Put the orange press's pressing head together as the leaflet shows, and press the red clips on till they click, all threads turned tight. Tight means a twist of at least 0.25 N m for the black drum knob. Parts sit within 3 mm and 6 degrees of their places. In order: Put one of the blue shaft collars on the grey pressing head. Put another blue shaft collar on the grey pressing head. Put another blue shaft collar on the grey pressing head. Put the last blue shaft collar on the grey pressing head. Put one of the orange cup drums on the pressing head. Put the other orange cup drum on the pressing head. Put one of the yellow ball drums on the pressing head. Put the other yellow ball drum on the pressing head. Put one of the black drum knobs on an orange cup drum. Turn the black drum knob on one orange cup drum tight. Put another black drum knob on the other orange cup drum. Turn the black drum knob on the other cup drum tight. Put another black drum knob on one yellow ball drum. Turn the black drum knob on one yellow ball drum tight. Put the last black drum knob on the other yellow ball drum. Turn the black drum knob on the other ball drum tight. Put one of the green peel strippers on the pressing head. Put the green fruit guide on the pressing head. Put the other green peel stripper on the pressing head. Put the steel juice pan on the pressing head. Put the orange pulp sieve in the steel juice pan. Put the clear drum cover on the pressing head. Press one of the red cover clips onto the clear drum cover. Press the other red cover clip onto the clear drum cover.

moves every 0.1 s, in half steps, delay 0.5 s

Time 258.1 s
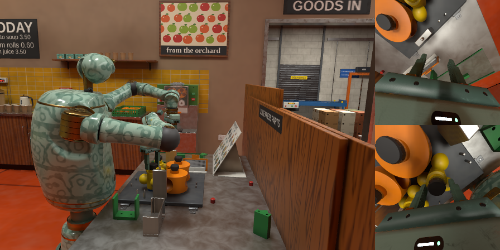C510 R461603557500600500453500412053e484550489 L480581628500600500451500587053e418515665

R500498500500390500500e501474498
R498498499500390500500
R498498499500388500500
R500498500500390500500
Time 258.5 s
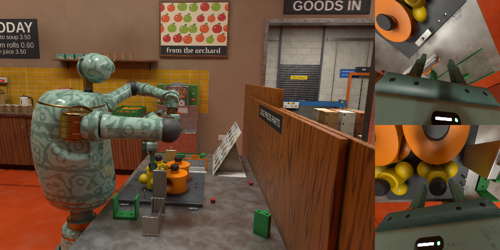C510 R461603557500600500532500405053e485543489 L480581628500600500451500587053e418515665

R500500500500390500500
R500498500498390499500
R500498500498388499500
R500498500499388502500
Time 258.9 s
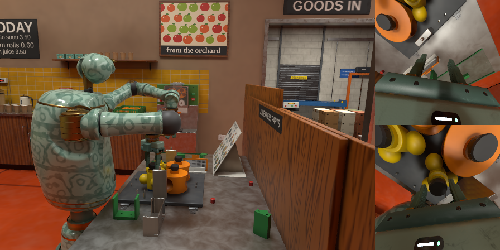C510 R461603557500600500590500457053e485536490 L480581628500600500451500587053e418515665

R498500499499390502500e496484505
R500500497500390500500
R500498500500390500500
R500498500498390499500
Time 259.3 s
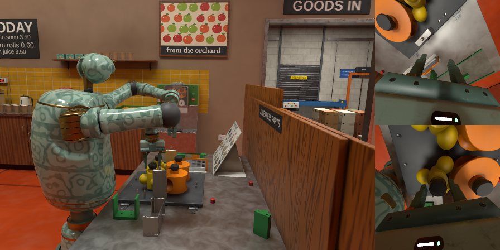C510 R461603557501600500593500536053e484530491 L480581628500600500451500587053e418515665

R498500499498388499500
R498498499500388500500
R500498500499390502500
R500498500497390500500
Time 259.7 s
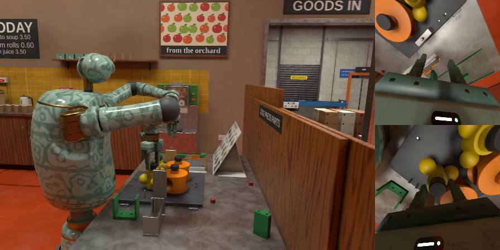C510 R461603557500600500539500592053e483526492 L480581628500600500451500587053e418514665

R500500500498388499500e496490505
R498500499498396499500
R500500500500434500500
R500498500500474500500
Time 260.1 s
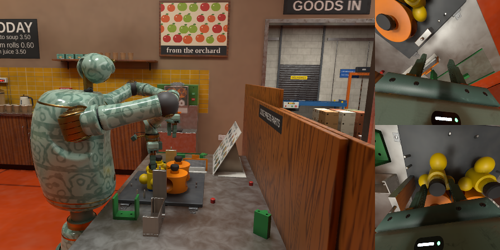C510 R461603557500600500461499592053e482521493 L480581628500600500451500587053e418514665

hold
hold
R498500499500546500460
R498500499500592500460
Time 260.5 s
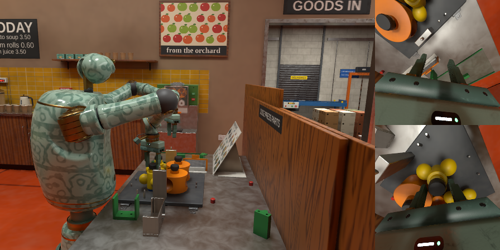C510 R461603557500600500411500546053e481519494 L480581628500600500451500587053e418515665

R498500499502612501460
R497500500503612500500
R497500500503612500500
R497500500503610500500
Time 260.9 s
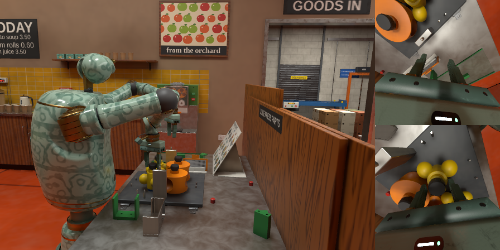C510 R461603557500600500416500554040e481519494 L480580628500600500451500587053e418515665

R496500502503610500500
R496500502504610501500
R496500502504612501500
R496500502504612498500
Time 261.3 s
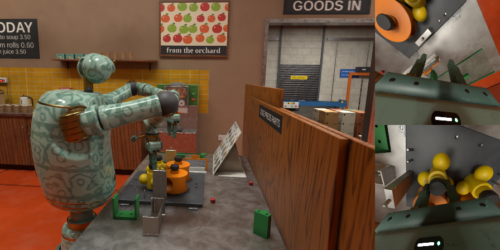C510 R461603556500600499481501598038e482522493 L480581628500600500451500587053e418515665

R496500502504610498500
R496500502504610498500
R496500502504610498500e505536494
R498500503502612497500
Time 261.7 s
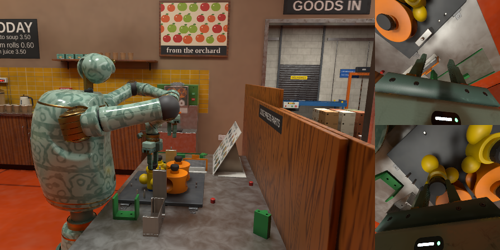C510 R461603556499600499558501581038e483526492 L480581628500600500451500587053e418515665

R498500503502612497500
R498500503502612497500
R498500503502610497500
R496500502501610498500
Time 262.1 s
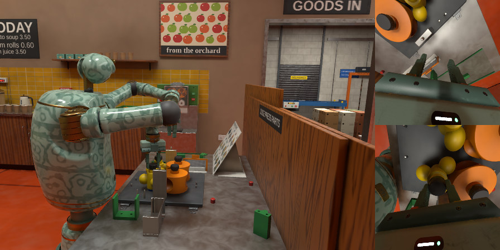C510 R461603556499600499599501515038e484532491 L480581628500600500451500587053e418515665

R497500500501612498500
R497500500500612500500
R497500500500610500500
R497500500500610500500
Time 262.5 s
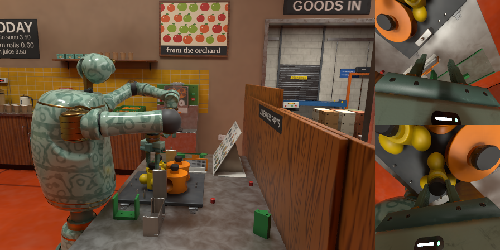C510 R461603556499600500579501438038e485538489 L480580628500600500451500587053e418515665

R497500500500612500500
R497500500500612500500
R496500499500610500500
R496500499500610500500
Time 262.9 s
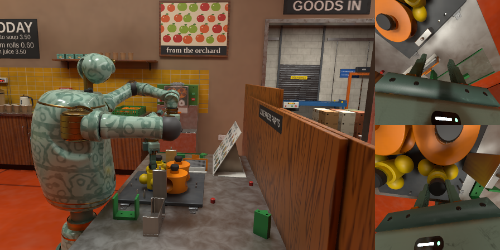C510 R461603556500600500510500400038e485544489 L480581628500600500451500587053e418515665

R496500499500610500500e492546501
R496500499500604500500
R496500499500568500500
hold
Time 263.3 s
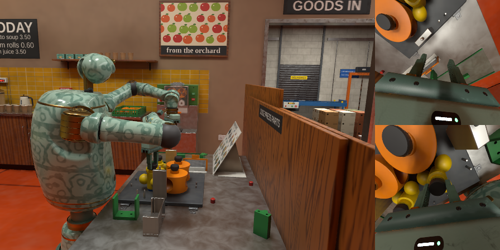C510 R461603557500600500435500424038e484551489 L480581628500600500451500587053e418515665

hold
hold
R496500499501456498515
R496500499500410500500
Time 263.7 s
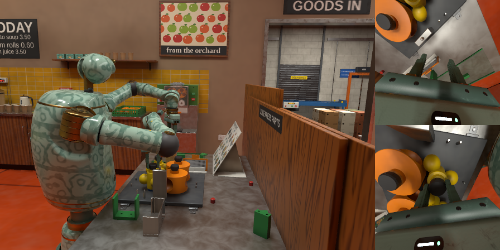C510 R462603557500600500402500482038e483559489 L480581628500600500451500587053e418515665

R496500499500390500500
R500498500500390500500
R500500500500390500500
R500500500500390500500
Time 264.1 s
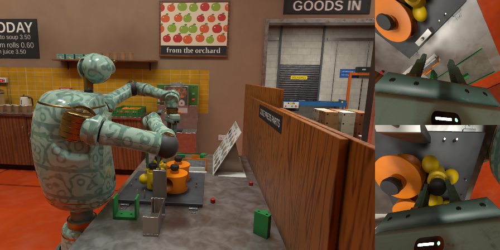C510 R461603557500600500403500474043e483558489 L480581628500600500451500587053e418515665

R500498500500390500500
R500498500500390500500
R500498500500392500500
R500498500500392500500e501474498
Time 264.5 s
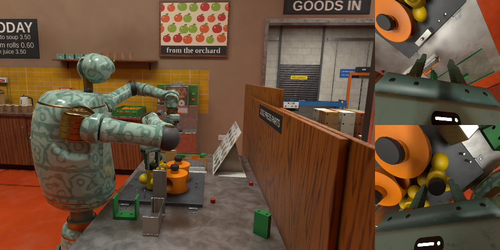C510 R461603557500600500452500412053e484550489 L480581628500600500451500587053e418515665

R500498500499392502500
R500498500499390502500
R498500499500390500500
R498500499500390500500
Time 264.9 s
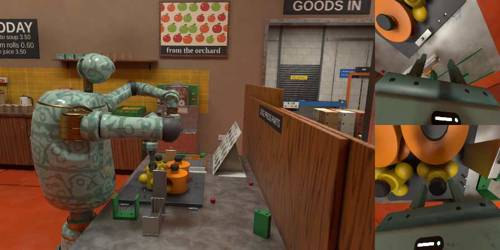C510 R461603557500600500529500404053e485542489 L480581628500600500451500587053e418515665

R500498500500390500500
R500498500500392500500
R500498500500392500500
R500498500498390499500
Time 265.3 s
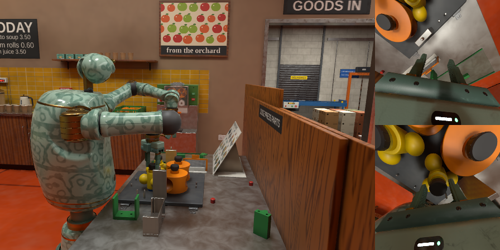C510 R461603557500600500589500454053e485536490 L480581628500600500451500587053e418515665

R500498500498390499500e498484503
R498500499500390500500
R498500499499390502500
R500498500498392499500
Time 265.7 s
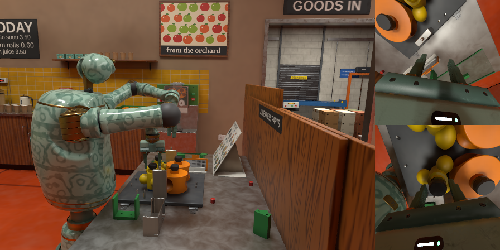C510 R461603557500600500595500531053e484530491 L480581628500600500451500587053e418515665

R500498500498392499500
R500498500500398500500
R498500499499434502500
hold
